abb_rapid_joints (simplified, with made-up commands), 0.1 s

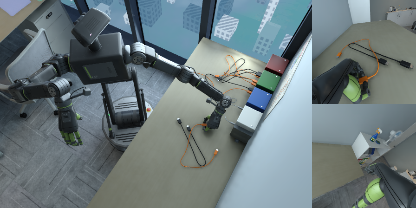R joints 123 19 -77 80 -96 101 -121, 502 -50 525, 0 0 -100, 100 0 0, 96, tips 15 -12 123, 21 106 124, 4 106 125, -13 107 122, -28 104 102. L joints 12 53 16 40 90 -86 -59, 355 564 -1, -14 -46 -88, -96 28 1, 7, tips 18 -30 107, 19 -61 109, 7 -45 63, -10 -43 56, -22 -42 51. Torso joints 475. Base. Camera 924 322 1526, -45 -3 -89, 10 99 -8
T_ROB_R: MoveAbsJ [122.6,19.3,-76.9,79.8,-96.2,100.6,-120.5], v10, fine, tool0;
T_ROB_R: g_MoveTo 96.0;
T_ROB_R: Set_thumb [14.9,-12.0,123.1];
T_ROB_R: Set_index [21.1,105.7,124.2];
T_ROB_R: Set_middle [4.0,106.3,125.3];
T_ROB_R: Set_ring [-12.5,106.7,121.6];
T_ROB_R: Set_little [-28.2,104.4,102.2];
T_ROB_L: MoveAbsJ [12.3,52.9,15.8,39.9,89.5,-86.4,-59.1], v10, fine, tool0;
T_ROB_L: g_MoveTo 7.4;
T_ROB_L: Set_thumb [18.1,-30.2,106.8];
T_ROB_L: Set_index [18.6,-60.6,108.7];
T_ROB_L: Set_middle [6.6,-44.7,63.0];
T_ROB_L: Set_ring [-10.4,-43.0,55.8];
T_ROB_L: Set_little [-22.1,-42.2,51.0];
Set_torso [474.8];
Set_base [0.0,0.0,0.0];

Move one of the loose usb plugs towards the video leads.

T_ROB_L: MoveAbsJ [12.4,52.9,15.8,39.9,89.5,-86.4,-59.1], v10, fine, tool0;
T_ROB_L: g_MoveTo 20.2;
T_ROB_L: Set_thumb [17.1,-22.2,106.8];
T_ROB_L: Set_index [16.6,-71.2,107.7];
T_ROB_L: Set_middle [6.6,-43.2,69.0];
T_ROB_L: Set_ring [-10.4,-41.5,59.3];
T_ROB_L: Set_little [-21.6,-40.6,54.0];
